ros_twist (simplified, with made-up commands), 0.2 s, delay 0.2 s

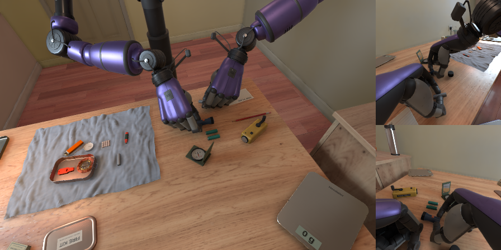R 497 379 6, -18 42 -89, 92 40 0, 6, tips 30 59 195, 31 103 198, 11 79 109, -18 74 98, -39 73 89. L 353 367 3, 6 -48 -87, -99 -14 0, 0, tips 29 -64 195, 32 -97 198, 11 -76 116, -17 -71 104, -38 -71 93. Camera 1036 549 672, -60 -25 -76, -30 95 -7

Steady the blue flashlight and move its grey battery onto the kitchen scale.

right_twist: {linear: {x: 0.000, y: 0.000, z: 0.000}, angular: {x: 0.00, y: 0.00, z: 0.00}}
right_gripper: {position: 0.000}
right_thumb: {thumb_x: 0.000, thumb_y: 0.000, thumb_z: 0.000}
right_index: {index_x: 0.000, index_y: 0.000, index_z: 0.000}
right_middle: {middle_x: 0.000, middle_y: 0.000, middle_z: 0.000}
right_ring: {ring_x: 0.000, ring_y: 0.000, ring_z: 0.000}
right_little: {little_x: 0.000, little_y: 0.000, little_z: 0.000}
left_twist: {linear: {x: -0.003, y: 0.003, z: 0.013}, angular: {x: -0.02, y: 0.01, z: 0.00}}
left_gripper: {position: 0.000}
left_thumb: {thumb_x: 0.000, thumb_y: 0.000, thumb_z: 0.000}
left_index: {index_x: 0.000, index_y: 0.000, index_z: 0.000}
left_middle: {middle_x: 0.000, middle_y: 0.002, middle_z: 0.009}
left_ring: {ring_x: 0.000, ring_y: 0.000, ring_z: 0.000}
left_little: {little_x: 0.000, little_y: -0.001, little_z: 0.007}
